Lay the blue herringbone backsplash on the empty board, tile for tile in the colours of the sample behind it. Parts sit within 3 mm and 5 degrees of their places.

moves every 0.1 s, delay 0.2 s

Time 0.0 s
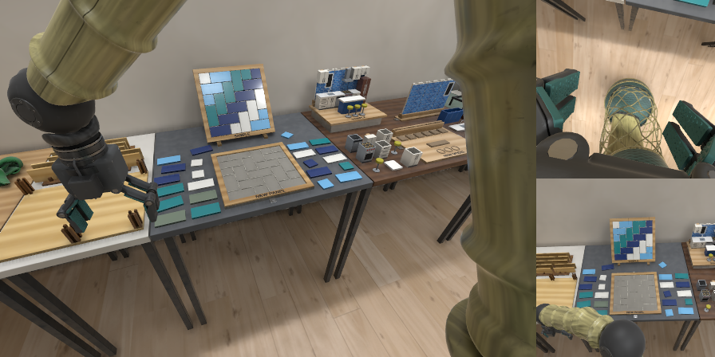C539 R430588325501600500598499521112e530466303

hold
B504500500
B513500500
B526500500
B539500500
B548500500
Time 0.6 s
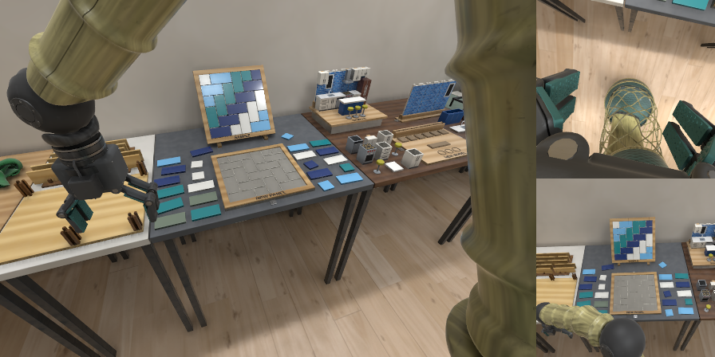C539 R430588325501600500598499521112e529466304

B556500500
B560500501
B562500501
B561500500
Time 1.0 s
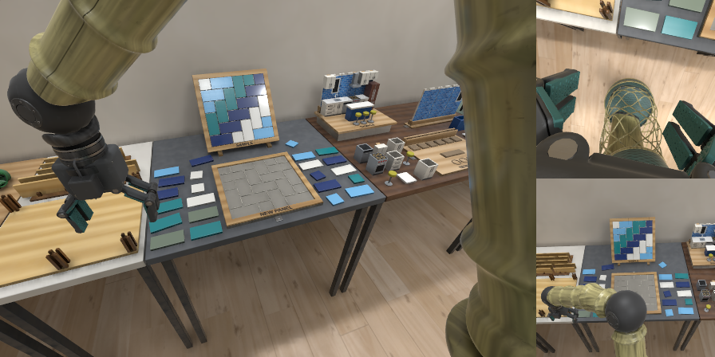C539 R430588325501600500598499521112e529466303

B556500500
B548500500
B538500500
B526500500
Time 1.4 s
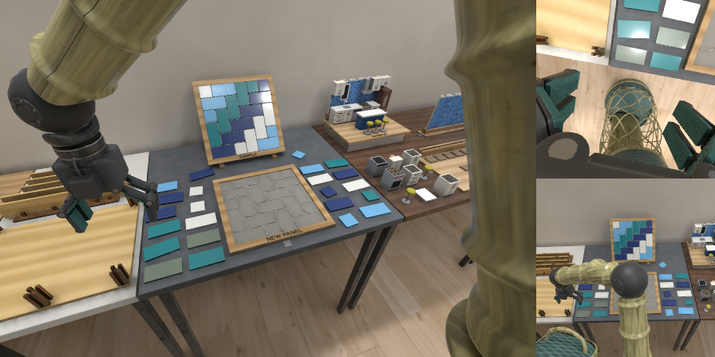C539 R430588325501600500598499521112e530466303

B512500500
hold
hold
hold
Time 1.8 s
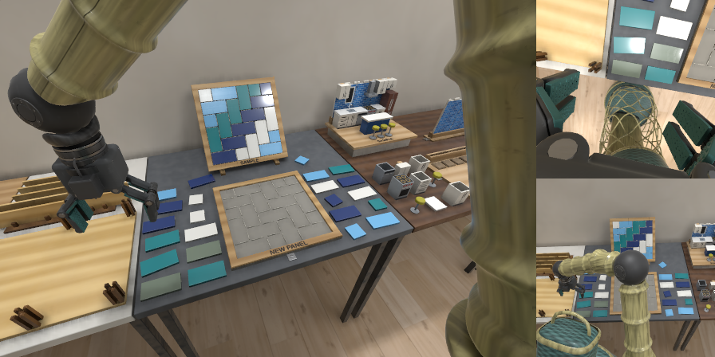C539 R430588325501600500598499521112e530466303

hold
hold
hold
hold
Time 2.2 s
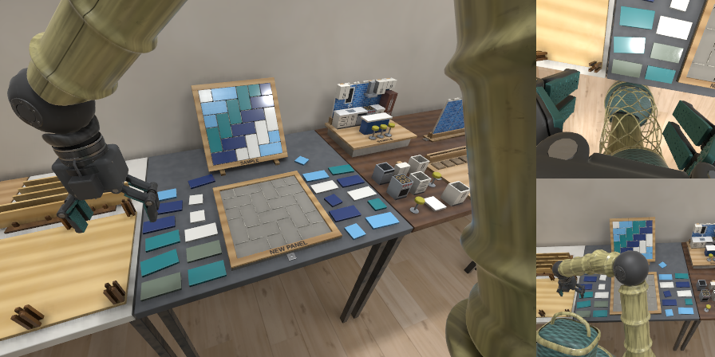C539 R430588325501600500598499521112e530466303

hold
hold
Re505505510
Re511511523
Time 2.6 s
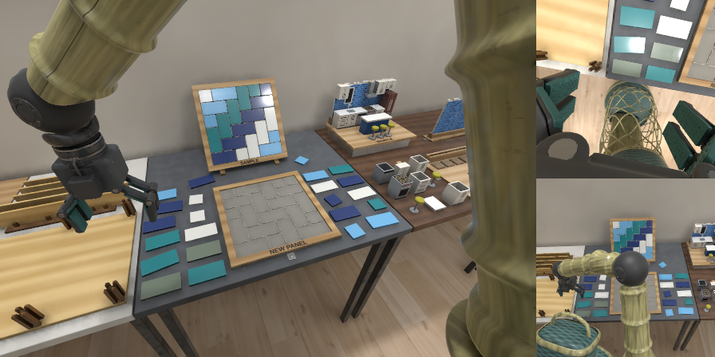C539 R430588325501600500598499521112e530466303

Re514515530
Re514517531
Re514519531
Re513520531
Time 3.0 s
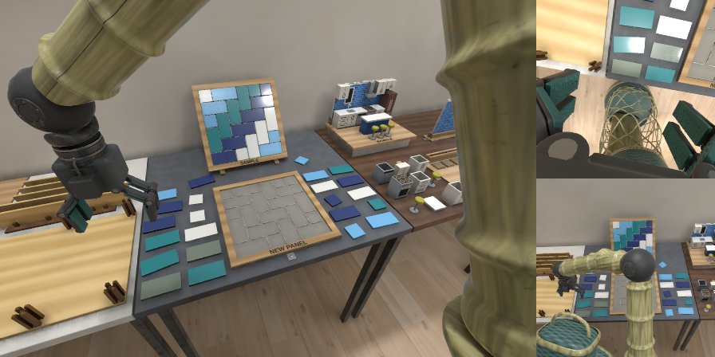C539 R430588325501600500598499521112e535471314

Re512522531
Re511524530
Re511525530
Re509527530
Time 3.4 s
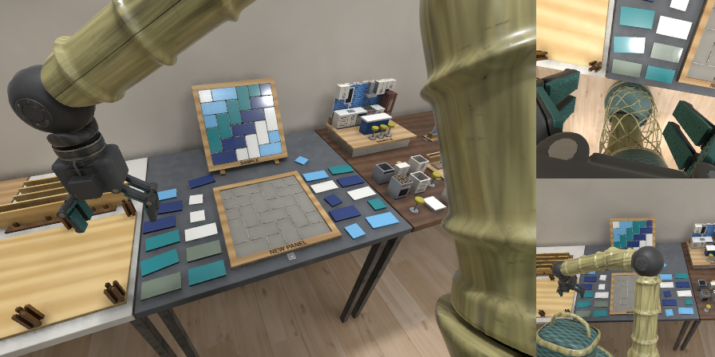C539 R430588325501600500598499521112e540481328

Re508528529
R500501500e507529528
Re506532528
Re505532526
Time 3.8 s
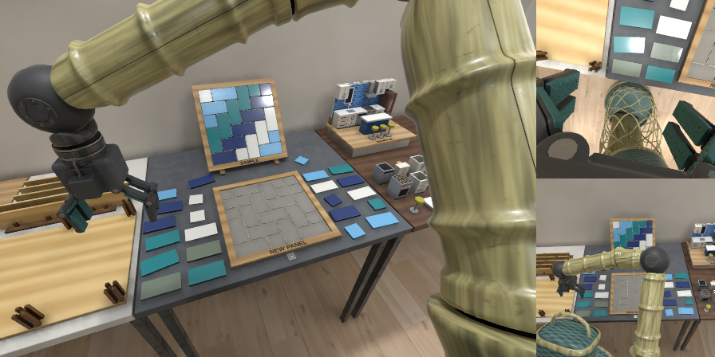C539 R430588325501600500598499521112e544493340

Re504533525
Re503534524
R500501500e502536523
Re501530518
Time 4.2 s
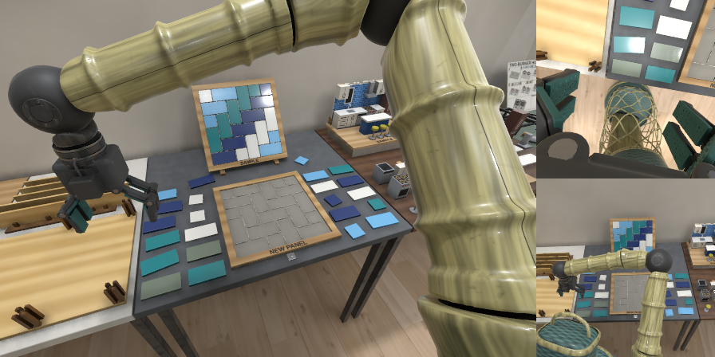C539 R430588325501600500598499521112e546507351

hold
hold
hold
hold
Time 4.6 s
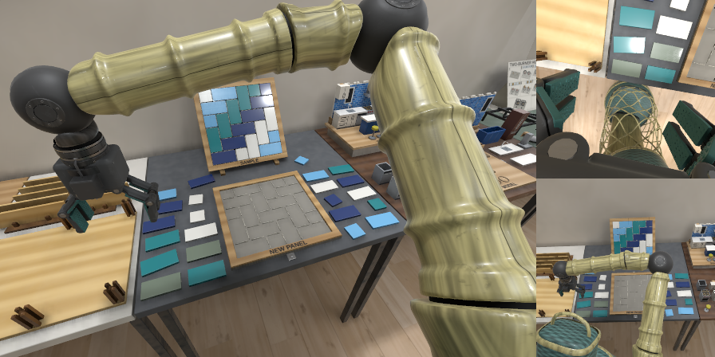C539 R430588325501600500598499522112e546515356

hold
R500503504500496500500
R500507509500490500460e501513507
R500513517500486500460e503519510
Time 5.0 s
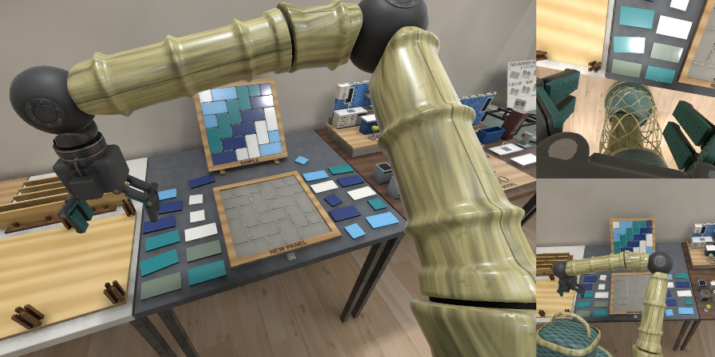C539 R430589326501600500597499524112e546515356

R501518524500483500460e504522511
R501522530500482500460e505524512
R501525534500482500480e505526512
R501526536500482500500e505526511
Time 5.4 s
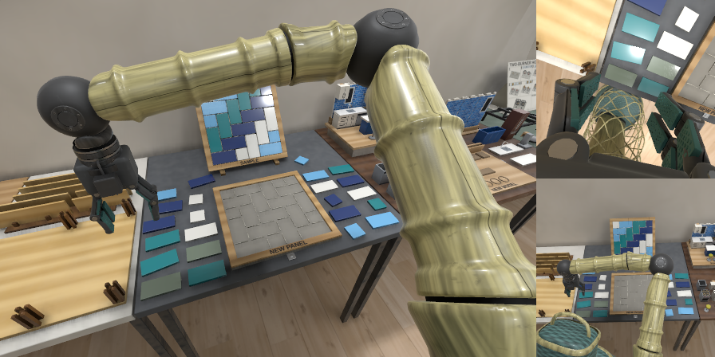C539 R430596335501600500589499546060e548525361

R501526535501482500500e505526510
R501526535501482500500e504527510
R501527535501482500500e504525509
R501527536501482500500e503522507
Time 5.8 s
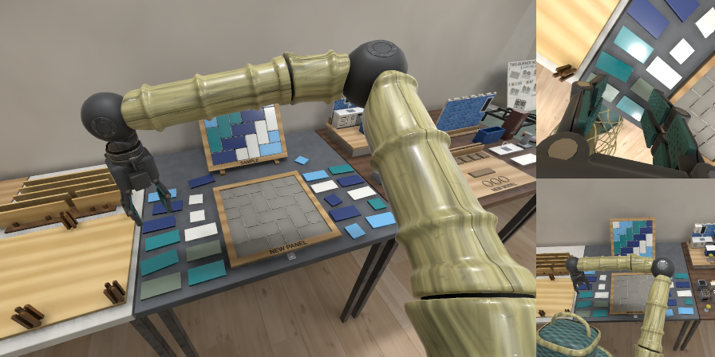C539 R431607351501600500573500569056e550536366

R501526536501483501500e503522506
R501526536501482501500e502523506
R501527535500482500500e501523506
R500527535500482500500e499522505
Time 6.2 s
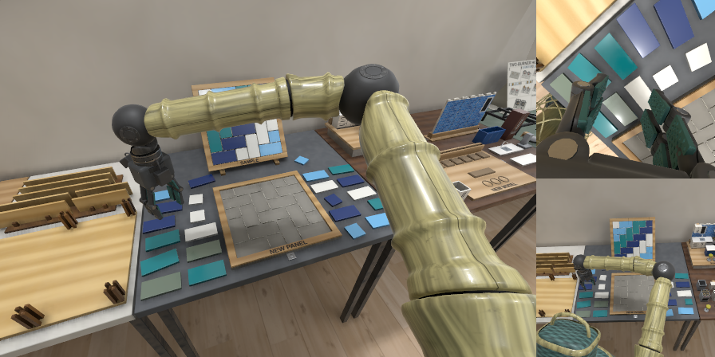C539 R431619367500600500552500586056e551546369

R500526535501482500500e500520504
R501525535501482500500e497521504
R501524536501483500500e497518503
R500524537501482500500e495520503
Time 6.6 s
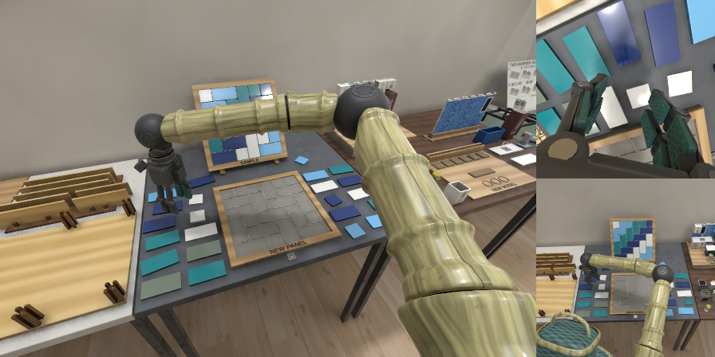C539 R431630382501600500527500596056e550556371

R500520538501482501500e496516502
R501515534501482501500e494513502
R501509530501482500500e494511501
R500505522501485500500
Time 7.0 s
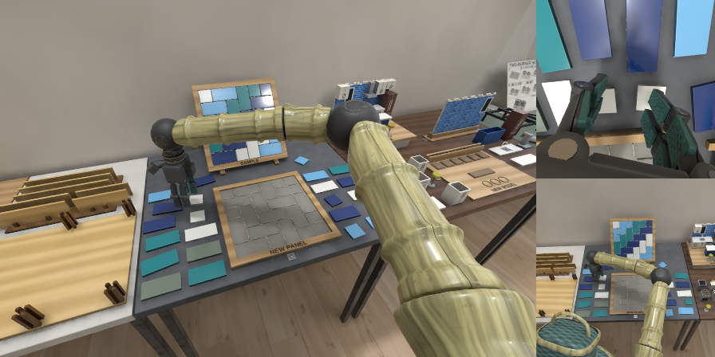C539 R432640398500600500500500600056e548564372

R499502515501489500500
R500499507501493500500
R500499501
hold
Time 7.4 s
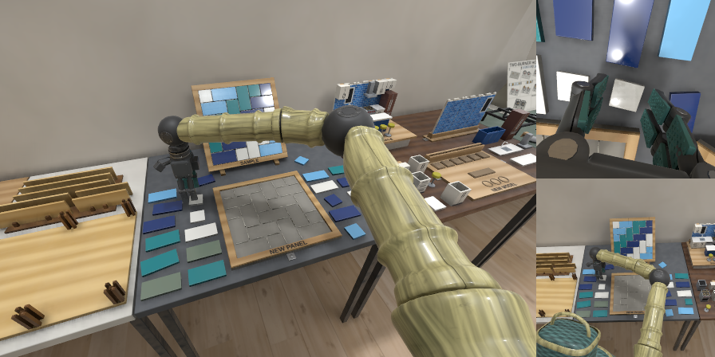C539 R432641405501600500482500598056e546566372

hold
R502505501
R504511502500500501500
R506514502e507509501
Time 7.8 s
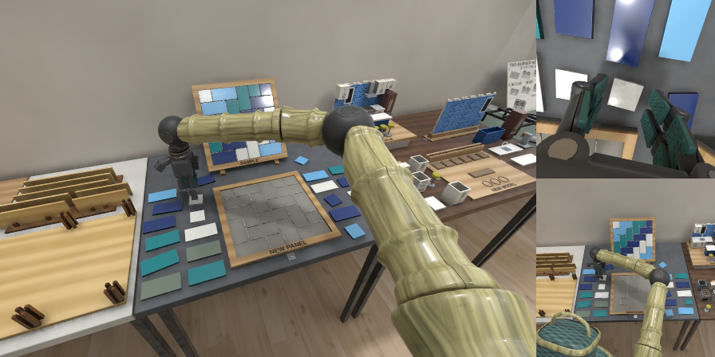C539 R432642405501600500482500598056e547566372

R506514502e506510501
R503512501e501508501
R501510500e501504500
R500507500e500503500
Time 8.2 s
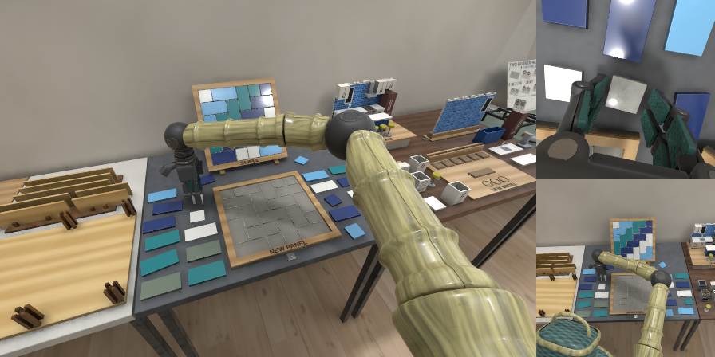C539 R434648406500600500482500598056e548570372

R500505500e500503500
Re500501500
hold
R500500500
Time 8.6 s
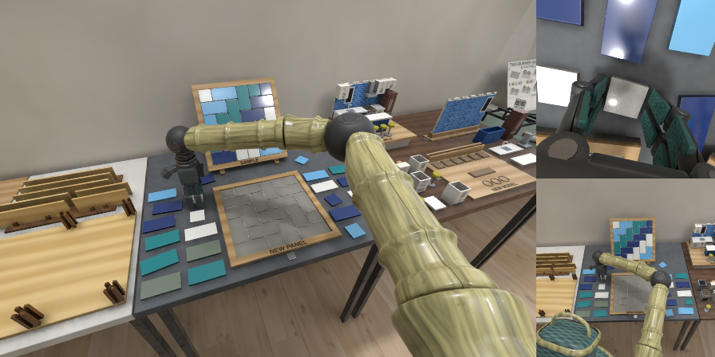C539 R434650406500600500482500598056e548570372

R500501500500500500485
R500500500
hold
hold
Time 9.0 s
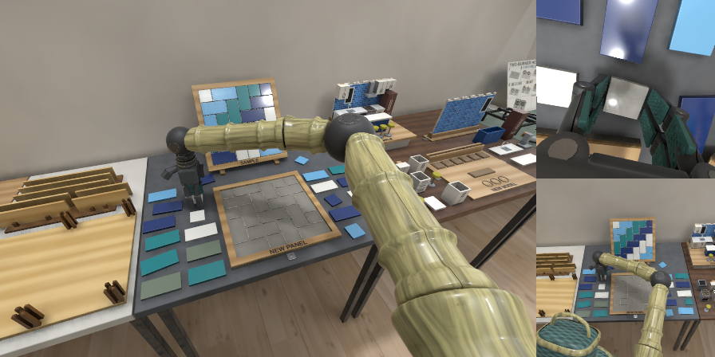C539 R434650406500600500482500598047e548570372

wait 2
R500493499500498500490
R501486500500497500500
R505480501500497500500e505492500
R511479502500497500500e512493500
